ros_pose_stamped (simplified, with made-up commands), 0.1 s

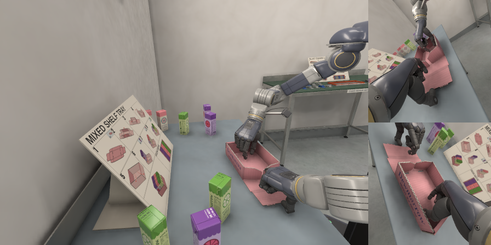R 531 -17 898, 0 0 -100, 77 64 0, 18, tips 15 24 125, 15 69 126, 7 43 74, -10 40 66, -21 39 60. L 529 192 890, 7 -31 -95, -20 93 -32, 30, tips 16 -15 107, 16 -77 107, 6 -43 75, -10 -40 66, -22 -39 59. Base. Camera 774 584 1293, 1 -93 -37, -100 2 -7
right_pose: {position: {x: 0.5307, y: -0.0172, z: 0.8979}, orientation: {x: 0.424, y: 0.905, z: 0.001, w: 0.001}}
right_gripper: {position: 0.0176}
right_thumb: {thumb_x: 0.0152, thumb_y: 0.0236, thumb_z: 0.1247}
right_index: {index_x: 0.0151, index_y: 0.0692, index_z: 0.1256}
right_middle: {middle_x: 0.0066, middle_y: 0.0432, middle_z: 0.0736}
right_ring: {ring_x: -0.0097, ring_y: 0.0400, ring_z: 0.0661}
right_little: {little_x: -0.0213, little_y: 0.0388, little_z: 0.0597}
left_pose: {position: {x: 0.5287, y: 0.1920, z: 0.8902}, orientation: {x: -0.103, y: 0.982, z: -0.159, w: 0.017}}
left_gripper: {position: 0.0305}
left_thumb: {thumb_x: 0.0158, thumb_y: -0.0147, thumb_z: 0.1073}
left_index: {index_x: 0.0160, index_y: -0.0771, index_z: 0.1072}
left_middle: {middle_x: 0.0059, middle_y: -0.0433, middle_z: 0.0747}
left_ring: {ring_x: -0.0099, ring_y: -0.0403, ring_z: 0.0656}
left_little: {little_x: -0.0215, little_y: -0.0387, little_z: 0.0593}
base: {forward: 0.0000, left: 0.0000, turn_left: 0.000}

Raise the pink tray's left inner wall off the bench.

right_pose: {position: {x: 0.5278, y: -0.0183, z: 0.8823}, orientation: {x: 0.423, y: 0.906, z: -0.002, w: -0.001}}
right_gripper: {position: 0.0175}
right_thumb: {thumb_x: 0.0151, thumb_y: 0.0228, thumb_z: 0.1251}
right_index: {index_x: 0.0151, index_y: 0.0677, index_z: 0.1251}
right_middle: {middle_x: 0.0065, middle_y: 0.0433, middle_z: 0.0738}
right_ring: {ring_x: -0.0097, ring_y: 0.0399, ring_z: 0.0661}
right_little: {little_x: -0.0210, little_y: 0.0388, little_z: 0.0598}
left_pose: {position: {x: 0.5296, y: 0.1884, z: 0.8996}, orientation: {x: -0.102, y: 0.967, z: -0.231, w: 0.025}}
left_gripper: {position: 0.0286}
left_thumb: {thumb_x: 0.0168, thumb_y: -0.0169, thumb_z: 0.1063}
left_index: {index_x: 0.0158, index_y: -0.0779, index_z: 0.1072}
left_middle: {middle_x: 0.0060, middle_y: -0.0433, middle_z: 0.0748}
left_ring: {ring_x: -0.0100, ring_y: -0.0403, ring_z: 0.0654}
left_little: {little_x: -0.0213, little_y: -0.0387, little_z: 0.0593}
